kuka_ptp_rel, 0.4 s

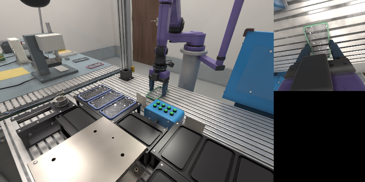R joints 3 -64 47 132 -2 1 17, 265 223 16, 0 1 -100, 71 -70 0, 69. Camera 420 839 387, -6 -86 -51, -100 7 0

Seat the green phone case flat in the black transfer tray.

PTP_REL {A1 -3.08, A2 3.34, A3 -12.27, A4 -1.47, A5 2.10, A6 14.12, A7 3.56}
GRIP(58.9)
